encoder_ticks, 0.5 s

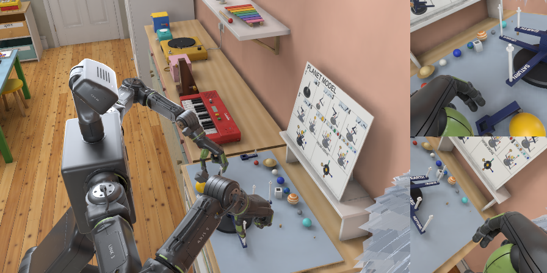R joints 93 87 -70 124 95 -73 14, 392 -318 1016, 1 0 -100, 90 43 1, 43, tips 15 18 124, 23 76 126, 6 75 125, -10 40 66, -21 39 59. L joints 71 71 -88 124 70 -38 44, 405 168 836, -14 -36 -92, -93 37 0, 40, tips 15 -19 124, 24 -75 126, 6 -74 125, -10 -40 66, -21 -39 60. Torso joints 345. Base. Camera 140 -1040 1802, 17 82 -54, 97 -23 -5
3106,3036,1253,3454,3126,1222,2202,43,15,18,124,23,76,126,6,75,125,-10,40,66,-21,39,59,2857,2856,1047,3463,2840,1616,2549,40,15,-19,124,24,-75,126,6,-74,125,-10,-40,66,-21,-39,60,345,0,0,2048

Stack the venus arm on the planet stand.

3105,3037,1252,3454,3125,1224,2202,43,15,17,124,23,76,126,6,75,125,-10,40,66,-21,39,59,2863,2852,1018,3452,2830,1642,2550,40,15,-19,124,24,-75,126,6,-74,125,-10,-40,65,-21,-39,60,346,0,0,2048
